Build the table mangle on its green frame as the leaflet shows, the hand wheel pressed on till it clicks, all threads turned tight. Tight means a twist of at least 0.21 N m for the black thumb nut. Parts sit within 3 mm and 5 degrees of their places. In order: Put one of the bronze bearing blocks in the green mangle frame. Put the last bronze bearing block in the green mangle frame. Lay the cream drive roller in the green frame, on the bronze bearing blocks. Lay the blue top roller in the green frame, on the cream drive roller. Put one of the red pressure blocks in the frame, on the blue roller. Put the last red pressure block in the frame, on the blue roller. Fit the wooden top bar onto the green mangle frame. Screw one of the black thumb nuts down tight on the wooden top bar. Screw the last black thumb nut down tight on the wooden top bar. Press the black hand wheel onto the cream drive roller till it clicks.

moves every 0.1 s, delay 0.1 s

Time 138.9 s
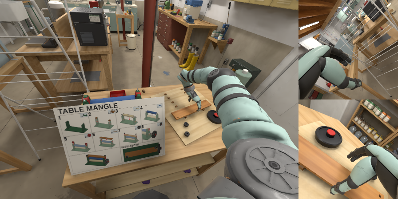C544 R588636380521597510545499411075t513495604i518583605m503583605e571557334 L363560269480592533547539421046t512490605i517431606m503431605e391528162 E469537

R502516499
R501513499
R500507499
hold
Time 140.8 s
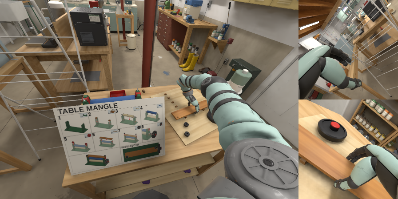C544 R588642381521597511546500411053t513508605i518573606m504573605e569563334 L363560269480592533547539421046t512490605i517431606m503431605e391528162 E469537

R501477498i499482498m500489498
R498464499500499500500
R492457501500495500500t502528494
R484457503500490500500
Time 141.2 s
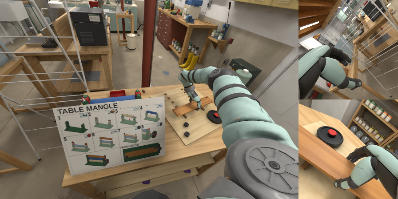C544 R585626381521597513551501414052t512508605i517573605m503573605e573550333 L363560269480592533547539421046t512490605i517431606m503431605e391528162 E469537

R475461506500484500500
R468465509499480500500
R463467511499477500500
R462468512500476500500
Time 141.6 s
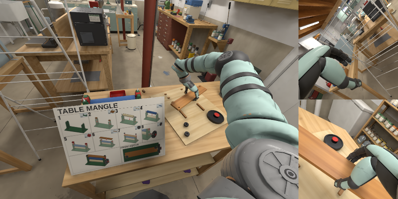C544 R573613386516597517572500431052t512508604i517573605m503573605e570537333 L363560269480592533547539421046t512490605i517431606m503431605e391528162 E469537

R462467511500475500500
R462467511500475500500
R461468511500475500500
R460472509500474500500
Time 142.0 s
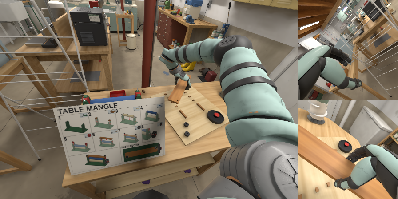C544 R553598392508597522595500468052t512508604i517573605m503573605e564527332 L363560269480592533547539421046t512490605i517431606m503431605e391528162 E469537

R460476507500473500500
R460479505501473501500
R460483502501473501500
R460487500500473500500
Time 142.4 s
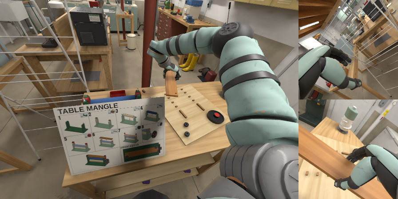C544 R535590394498597524600500510052t512508604i517573605m503573605e560521330 L363560269480592533547539421046t512490605i517431606m503431605e391528162 E469537

R461491499500473500500e494498500
R461494498500473501500
R461497496500473501500
R461498495500473501500
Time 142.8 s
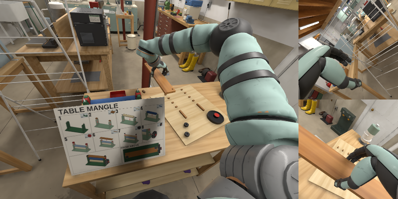C544 R518589394489597521589500545052t512508604i517573605m503573605e557520330 L363560269480592533547539421046t512490605i517431606m503431605e391528162 E469537

R461498496500473501500
R461498495500473500500
R461499495500472500500
R462499493500473501500
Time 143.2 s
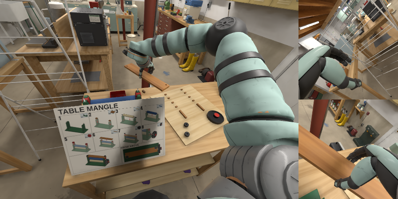C544 R498589391481597514559500581052t512508604i517573605m503573605e554520331 L363560269480592533547539421046t512490605i517431606m503431605e391528162 E469537

R461499490500473501500
R462500486500473501500
R463501481500473501500
R463501475500473501500
